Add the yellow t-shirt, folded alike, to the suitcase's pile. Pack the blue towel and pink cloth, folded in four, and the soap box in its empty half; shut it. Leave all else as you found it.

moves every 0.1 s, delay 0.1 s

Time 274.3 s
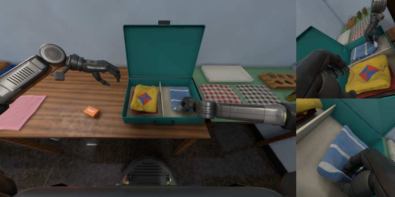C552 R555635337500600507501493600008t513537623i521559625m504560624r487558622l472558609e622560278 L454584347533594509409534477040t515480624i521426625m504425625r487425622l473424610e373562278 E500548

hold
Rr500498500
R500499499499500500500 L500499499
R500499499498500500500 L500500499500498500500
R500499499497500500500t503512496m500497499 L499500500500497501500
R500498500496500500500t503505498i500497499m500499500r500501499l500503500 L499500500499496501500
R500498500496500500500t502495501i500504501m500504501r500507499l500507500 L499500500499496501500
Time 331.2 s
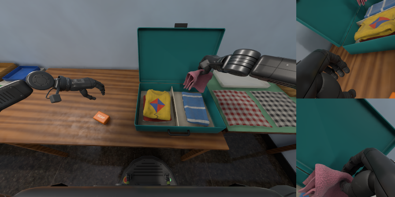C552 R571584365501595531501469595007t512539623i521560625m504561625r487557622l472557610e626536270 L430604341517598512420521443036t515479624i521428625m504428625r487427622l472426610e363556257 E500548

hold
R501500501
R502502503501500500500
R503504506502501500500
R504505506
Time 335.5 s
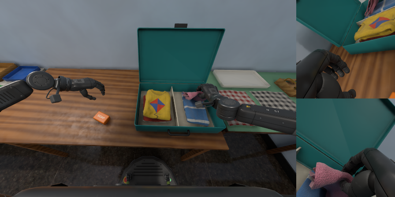C552 R576615353502587550503450586007t513539623i521561625m504561625r487557622l472557610e631555260 L430604341517598512420521443036t515479624i521428625m504428625r487427622l472426610e363556257 E500548

R500504492499501500500
R500504492
R500505491498500500500
R501506490
R500508489498500500500
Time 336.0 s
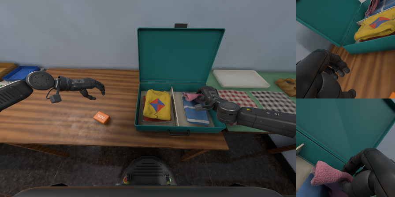C552 R576617349502588548503452588007t513539623i521561625m504561625r487557622l472557610e632556258 L430604341517598512420521443036t515479624i521428625m504428625r487427622l472426610e363556257 E500548

R500509488498500500500e501500497
R499509489498500500500e501498499
R500509489498500500500
R500510490497500500500
R500510490497500500500
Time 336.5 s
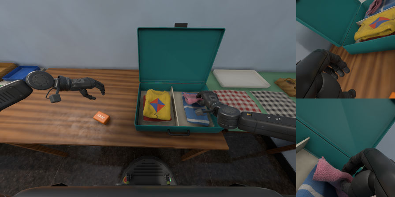C552 R576622343502590544503456590007t513539623i521561625m504561625r487557622l472557610e632556257 L430604341517598512420521443036t515479624i521428625m504428625r487427622l472426610e363556257 E500548

R500510491497500501500
R500510491497500501500
R500510492497500500500
R500509493497500500500
R500508495497500500500
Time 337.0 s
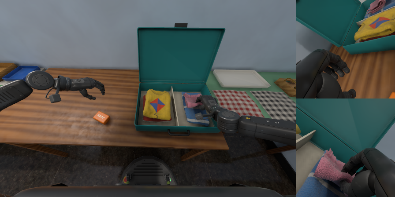C552 R576627339501591541503459591007t513539623i521560625m504561625r487557622l472557610e632557257 L430604341517598512420521443036t515479624i521428625m504428625r487427622l472426610e363556257 E500548

R500508495
R500507496498500500500
R500505497
R500502498
hold
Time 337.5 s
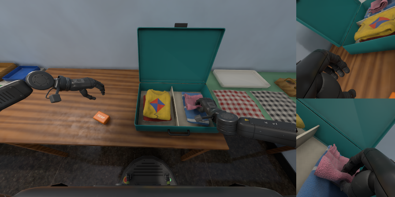C552 R576630337501593538504462592007t513539623i521560625m504561625r487557622l472557610e632557257 L430604341517598512420521443036t515479624i521428625m504428625r487427622l472426610e363556257 E500548

hold
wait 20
R500500500497501500500 L497499500
R500499500494500500500 L494499500
R500499500493500500500t503508497i500494498m500497499r500500499l500502500 L492498500
R500499499493500500500t503499500i500499500m500499500r500504499l500506500 L491498500
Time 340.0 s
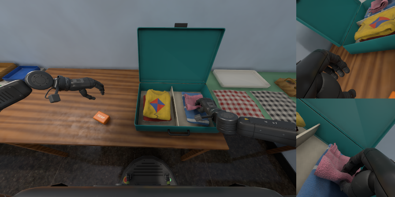C552 R576630337501595532504468595008t513538623i521560625m504561625r487557622l472558610e632556257 L428604341517598512420521444036t515479624i521428625m504428625r487427622l472426610e363556256 E500548

R500499499493500500500t502491501i500504500m500504500r500508499l500506500 L490498500
R500499499493500500500t502493501i500503500m500502500r500506500l500506500 L489498500
R500499498493500500500t502491501i500506500m500506500r500506500l500507500 L489497499
R500499497493500501500t501495500i500503500m500503500l501505500 L487497499
R500498496494500501500i500504500m500503500r500504500l501504500 L486497500
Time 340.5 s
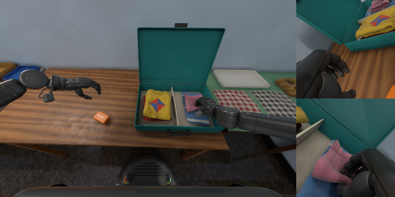C552 R576630336501597522504478597023t515528624i521565625m504566625r487565621l472567610e632555258 L424603341517598512420521444036t515479624i521428625m504428625r487427622l472426610e362555253 E500548

R500499495494500500500t499498500m500502500l500503500 L485497500
R500499494494500500500r500502500 L485497500
R500499494494500500500i500502500m500502500r500502500l500502500 L484498500
R500499493494500500500t500499500i500501500 L483498500
R500498493494500500500i500501500 L483497500
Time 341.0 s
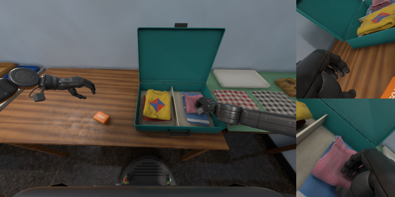C552 R576630333500599512504488599029t515525624i521569625m504569625r487569621l472571610e632553258 L416602341517598512420521444036t515479624i521428625m504428625r487427622l472426610e362555251 E500548

R500498493494500500500 L482497500
R500498493494500501500t500499500 L482497500
R500497494494500501500 L481497499
R500496494494500500500i500501500m500501500r500501500l500501500e500493501 L481496500
R500495494494500500500 L481496500
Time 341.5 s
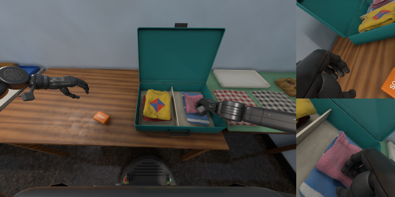C552 R576629329500600501504499600031t515524624i521570625m504570625r487570621l473572610e632552257 L406601341517598512420521444036t515479624i521428625m504428625r487427622l472426610e361554249 E500548

R499494494495500500500t500499500 L480497500
R500494494 L480497500
R500492495499499500500t500498500i500501500m500501500r500501500l500502500 L481497500
R499488495500498500500 L481496500
R497485496501497500500t500498500i500502500m500502500r500502500l500502500 L481497500
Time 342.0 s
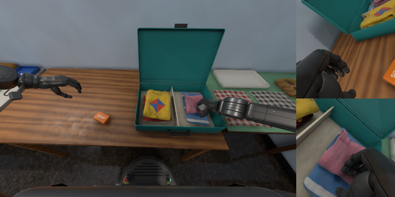C552 R575626327500600497503503600034t515522624i521571625m504571625r487572622l473574610e633551256 L397600341517598512420521443036t515479624i521428625m504428625r487427622l472426610e361554248 E500548

R495482496502495500500 L481497500
R494481497502494500500t500498500i500502500m500502500r500502500l500502500 L481497500
R493479497502494500500 L482497500
R492479498501493500500t500498500i500502500m500503500r500502500l500502500 L483497500
R492480498501493500500i500502500m500502500 L484497500
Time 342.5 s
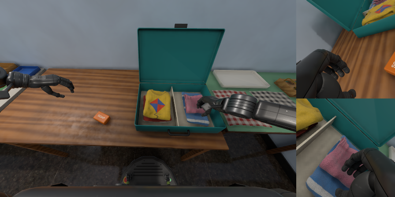C552 R572617325500600500493500600039t514520624i521574625m504574625r487574622l472576610e634550252 L388599341517598512420521443036t515479624i521428625m504428625r487427622l472426610e361554248 E500548

R491482498500493500500t501497500i500503500m500503500r501503500l500503500 L484497500
R489483498500494500500 L484497500
R486483499500493501500t500497500i500502500m500502500r500503500l500503500 L485497500
R484483499500493501500i500502500m500502500 L486497500
R482483499500493500500t500497500i500503500m500502500r500502500l500502500 L487497500
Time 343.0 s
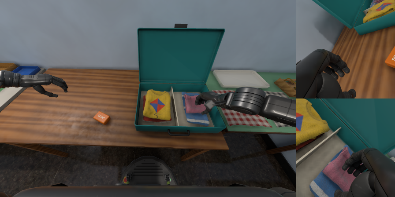C552 R567609324500600500483500599045t515517624i521577625m504577625r488578622l472580610e634548253 L381598341517598512420521444036t515479624i521428625m504428625r487427622l472426610e361554249 E500548

R479484499500493500500t500497500i500503500m500503500r500503500l500502499 L488497500
R477484500500492500500l500502499e494488517 L489498500500499500500e500501502
R475483500500491500500t500497500i500503500m500503500r500503500l500503500e493486519 L490498500e499498502
R474483500500491500500e492486520 L491499500e500498503
R472484500500491500500t500496500i500504500m500504500r500504500l500504500e490486522 L492497500e501500502
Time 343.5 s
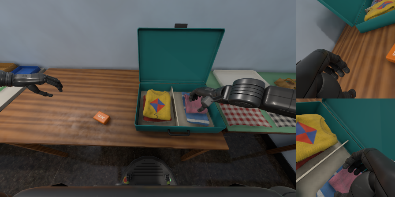C552 R555600324500600500469500595054t515512624i521582625m504582625r487582622l472584609e631542261 L375597341517598512421521443036t515479624i521428625m504428625r487427622l472426610e362553250 E500548

R474485500500492500500 L494498500e500501502
R482490500500494500500
R493495500 L499499500
R500499500
hold
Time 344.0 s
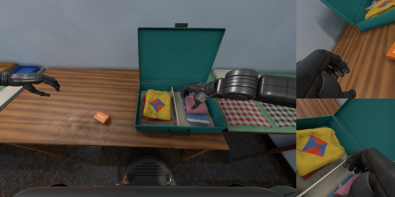C552 R547596324501600500461500592060t515510624i521584625m504585625r487585622l472587609e628539267 L373596341517598512421521443036t515479624i521428625m504428625r487427622l472426610e362554250 E500548

hold
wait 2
R501500500
L500499500
hold
hold
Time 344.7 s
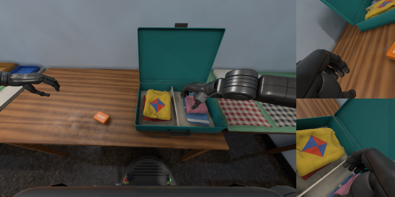C552 R547596324500600500461500592060t515510624i521584625m504585625r487585622l472587609e628539267 L372596341517598512421521443036t515479624i521428625m504428625r487427622l472426610e362554250 E500548

hold
B501501500
B507506498
B519515496
R499500503 B531525493
R496501506499500500500 B539531492
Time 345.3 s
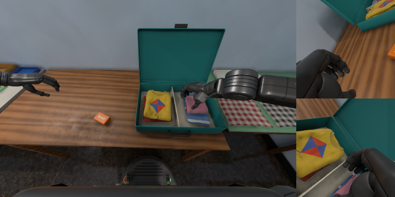C551 R547596325500600501461499592060t515510624i521584625m504585625r487585622l472587609e625539271 L372595342517598513421521443036t515479624i521428625m504428625r487427622l472426610e359554255 E500548

R496501505 L497504505 B540532492
B535528493
B524519495
B510508498
hold
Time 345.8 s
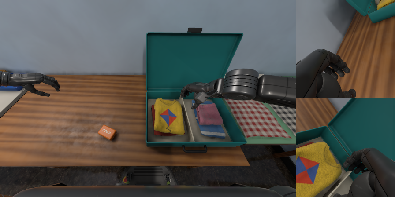C552 R548597323501600499461501592060t515510624i521584625m504585625r487585622l472587609e630539264 L374598340518598512421521443036t515479624i521428625m504428625r487427622l472426610e363553247 E500548

hold
hold
hold
hold
hold
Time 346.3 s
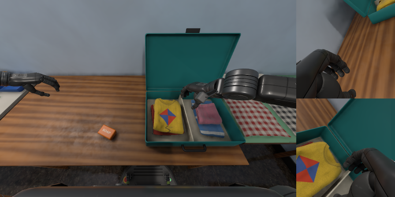C552 R547597324500600500461500592060t515510624i521584625m504585625r487585622l472587609e628539267 L372597341517598512421521443036t515479624i521428625m504428625r487427622l472426610e362554250 E500548

hold
hold
hold
hold
R496500500500499500500t500499500
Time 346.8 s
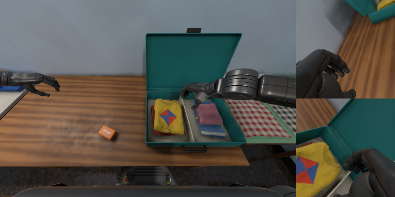C552 R547596324500600500461500592060t515510624i521584625m504585625r487585622l472587609e628539267 L372596341517598512421521443036t515479624i521428625m504428625r487427622l472426610e362554250 E500548

R492500499500498500500t500498500i500502500m500501500r500502500l501501500 L501499500
R488500498500497500500
R487499497500497500500t500498500i500502500m500502500r500502500l500502500
R485499497500497500500
R484500497500496500500t500498500i500502500m500502500r500502500l500502500
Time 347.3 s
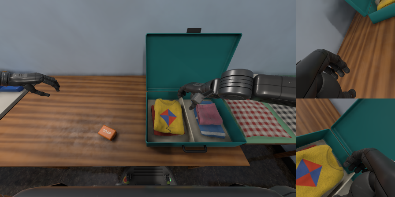C552 R542596324500600500458500591064t515507624i521587625m504586625r487587622l472589609e625537272 L373596341517598512421521443036t515479624i521428625m504428625r487427622l472426610e362554250 E500548

R482500497500496500500m500502500
R481500497500496501500t500498500i500502500m500502500r500502500l500501500
R480500496500495501500t500498500i500502500m500502500r500502500l500501500
R479501496500495500500t500498500m500502500l500501499e487493518
R477501496500495500500t500497500i500502500m500503500r500502500l500502499e484492520
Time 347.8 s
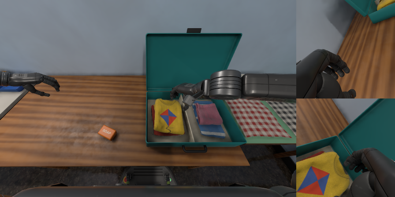C552 R533597322500600500451500587069t515505624i521589625m504589625r487590622l472591609e620535280 L373596341517598512421521443036t515479624i521428625m504428625r487427622l472426610e362554250 E500548

R476501496500495500500
R475502495500495500500t500497500i500503500m500503500r500503500
R474502494500494500500
R473502494500494500500t500497500i500503500m500503500r500503500l500502500
R472502494500494501500
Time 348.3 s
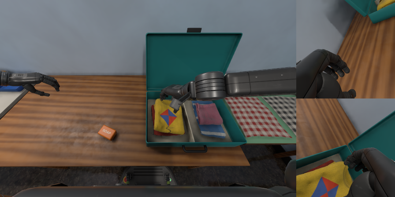C552 R520598320501600500444500583076t515501624i521593625m504593625r487593622l472593608e611533290 L373596341517598512421521443036t515479624i521428625m504428625r487427622l472426610e362554250 E500548

R471502494500494501500t500497500i500503500m500503500r500503500l500503499e475496521
R471503494500494501500
R470503494500494500500t500497500i500503500m500502500r500503500l500504498
R470504493500494500500m500502500l500503499
R469503493500493500500t501498500i500502500m500503500r500502500l500503499
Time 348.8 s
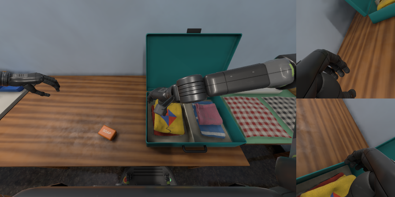C552 R504600317500600500435501576086t514496624i521597625m504597625r487598622l473596606e598533301 L373597341517598512421521443036t515479624i521428625m504428625r487427622l472426610e362554250 E500548

R468503493500493500500t501498500i500502500r500502500
R468503493500494501500t500498500m501502500r500502500l500502499e468501517
R468504492501494501500t500498500i500502500m501502500r500502500e467501515
R467504491501494501500t500498500m500502500r500502500l500503499e466499514
R466504490500493500500t500498500i500502500m500502500r500502500e463501513
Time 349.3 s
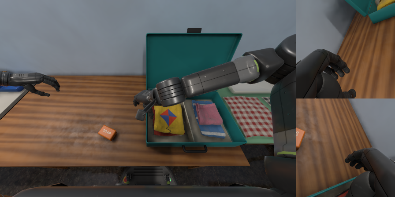C552 R490602314500600500428500569092t515494624i522600625m504600625r487600622l472599605e583533309 L373596341517598512421521443036t515479624i521428625m504428625r487427622l472426610e362553250 E500548

R465505490500493500500t500498500m500502500r500502500l500502499
R464505490500493500500i499502500m500502500r500502500l500502499
R465507489500494501500t500499500m500502500r500502500
R465507489500494501500t500498500i500502500m500502500r500503500l500501499
R466507489500494501500m500502500l500501499e464507506
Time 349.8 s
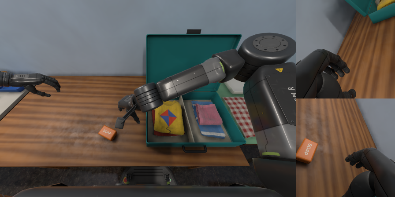C552 R471606309500600500420500560096t515491624i521604625m504603625r487604622l472602604e566537314 L373597342517598512421521443036t515479624i521428625m504428625r487427622l472426610e362554250 E500548

R467507490500494500500t500498499m500502500l500502499e464505504
R469508490500494500500i500502499e464507502
R470508491501495501500r501501500e468507501
R474510491501495501500t500499500i500503499m500501500e470510500
R476510492500496501500m499500500e477517501
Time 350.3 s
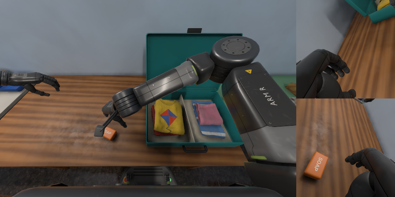C552 R457609305500600500415500553096t515489623i521601626m504605625r487606622l472604603e550539315 L373596341517598512421521443036t515479624i521428625m504428625r487427622l472426610e362554250 E500548

R479510493500496500500m500501500r500501500l500501500e480526501
R481510495500496500500e484531501
R484511496500496500500e486532500
R486511496500497501500e489532499
R489512497500497501500e490533497
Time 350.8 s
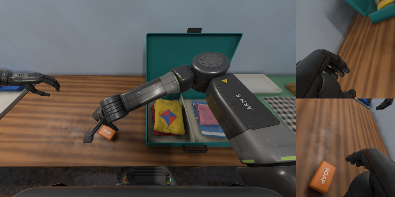C552 R446615303500600499411501547096t515488623i521604625m504606625r488607622l472603603e543552315 L373596341517598512421521443036t515479624i521428625m504428625r487427622l472426610e362553250 E500548

R490514497e492533496
R492516498501498500500e493533495
R494518498501498500500e494534494
R495519498e496534493
R496518499500499500500e496532492
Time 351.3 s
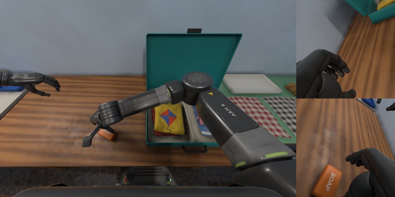C552 R442623302500600500410500543096t515488623i521604625m504606625r488607622l472603603e541569313 L373597341517598512421521443036t515479624i521428625m504428625r487427622l472426610e362554250 E500548

R496516499500499500500e497527492
R497514499e497521493
R499508498500499501500e498512496
Re498505498
hold
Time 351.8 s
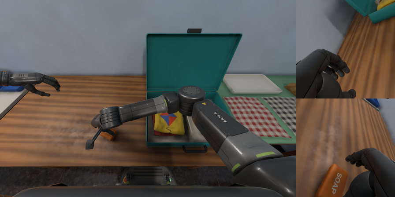C552 R440629302500600500409500542096t515488623i521604625m504606625r488607622l472603603e541578311 L373597341517598512421521443036t515479624i521428625m504428625r487427622l472426610e362554250 E500548

R501499500500500500500
hold
R501501500
R501502499e498507497
R501505499e499513495
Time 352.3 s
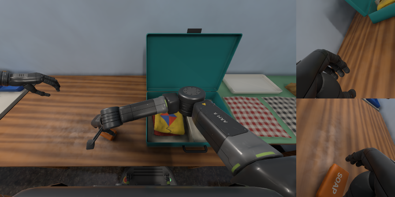C552 R440630302500600500409500542096t515488623i521604625m504606625r488607622l472603603e541579310 L373597341517598512421521443036t515479624i521428625m504428625r487427622l472426610e362554250 E500548

R501507499e499516494
R501510499e499516494
R501511499e499516493
R501512500e499516492
R501512499e499517492
